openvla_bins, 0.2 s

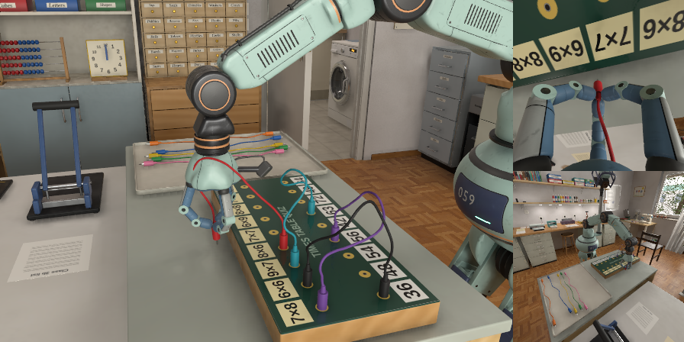R -77 104 789, -1 93 37, -46 32 -82, 8, tips 0 -13 132, 11 7 132, -10 5 132. Base. Camera 436, 0 -93 -37

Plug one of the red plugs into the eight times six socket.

109 114 122 128 113 122 0 128 128 128 128 128 128 128 128 128 128 128 128
